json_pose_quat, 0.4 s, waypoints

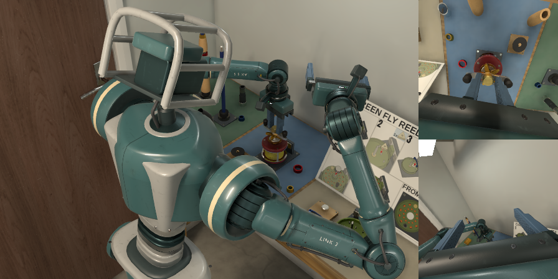R 410 -155 555, 72 69 -7, 68 -72 -14, 110. L 539 148 138, -1 0 -100, 9 100 0, 31. Base. Camera -534 -838 1336, 48 59 -65, 75 -66 -4
{"right": {"position": [0.410, -0.155, 0.555], "rotation": [0.298, -0.696, -0.225, -0.613], "gripper": 0.110}, "left": {"position": [0.539, 0.148, 0.138], "rotation": [0.006, -0.043, -0.999, -0.001], "gripper": 0.031}, "base": [0.000, 0.000, 0.000]}

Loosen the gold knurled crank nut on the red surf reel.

{"left": {"rotation": [0.005, -0.044, -0.999, 0.000], "gripper": 0.000}}
